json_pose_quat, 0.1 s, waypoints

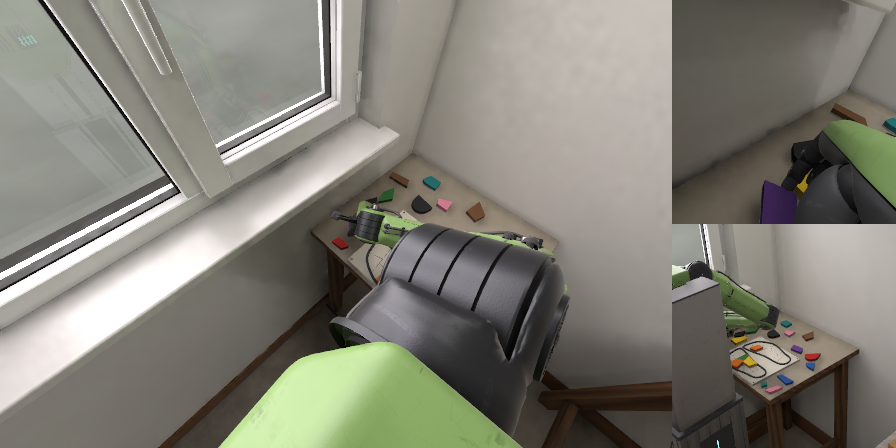R 366 -446 44, 29 8 -95, 31 -95 1, 35, tips 15 11 125, 15 80 126, 7 43 69, -10 41 61. Base. Head -49 56. Camera 98 -54 732, 37 -43 -82, -75 -66 0
{"arm": {"position": [0.366, -0.446, 0.044], "rotation": [0.017, -0.976, -0.158, -0.150], "gripper": 0.035, "thumb": [0.015, 0.011, 0.125], "index": [0.015, 0.080, 0.126], "middle": [0.007, 0.043, 0.069], "ring": [-0.010, 0.041, 0.061]}, "base": [0.000, 0.000, 0.000], "head": [-0.851, 0.969]}

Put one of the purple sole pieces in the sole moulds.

{"arm": {"position": [0.305, -0.439, 0.066], "rotation": [0.010, -0.989, -0.031, -0.143], "gripper": 0.020, "thumb": [0.015, 0.015, 0.124], "index": [0.015, 0.075, 0.126], "middle": [0.007, 0.043, 0.068], "ring": [-0.010, 0.040, 0.062]}, "head": [-0.844, 0.969]}
